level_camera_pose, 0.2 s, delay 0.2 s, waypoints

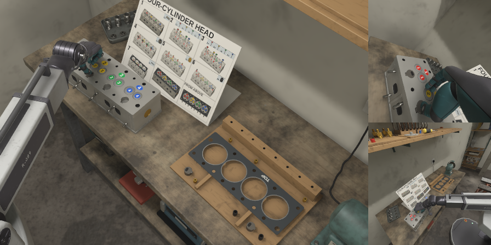R -320 1147 1058, 11 99 8, 8 -9 99, 32, tips 15 24 121, 24 71 123, 6 71 123, -9 31 78, -18 33 70. Base. Camera 1274, 0 81 58, 100 0 0
R420787515511599508508491599032t500500500i500500500m500500500r500500500l500500500 B500500500

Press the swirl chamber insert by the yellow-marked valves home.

R420789515511599508508491599034t501498502r500500499
